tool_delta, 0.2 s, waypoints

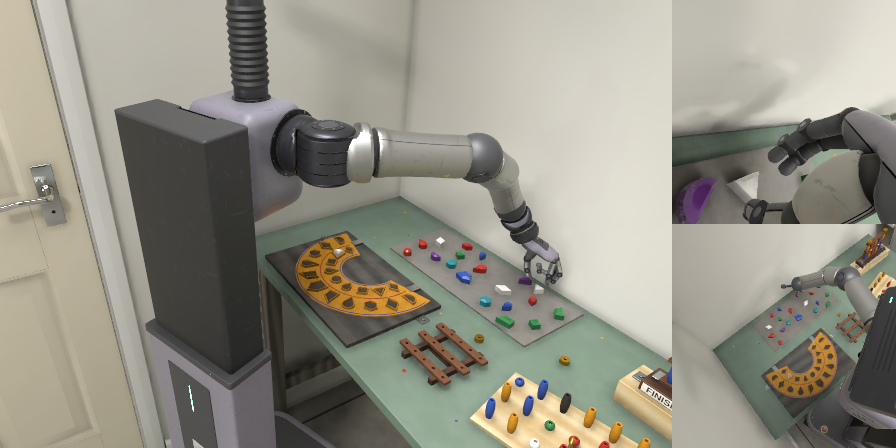R 500 715 1033, 0 100 0, 91 0 -41, 31, tips 13 18 104, 20 61 105, 5 61 105, -9 34 55. Base. Camera 1527, 1 49 87, 100 -1 0

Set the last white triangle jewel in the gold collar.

R500505505500500501501t500500500i500500500m500500500r500500500 B500500500
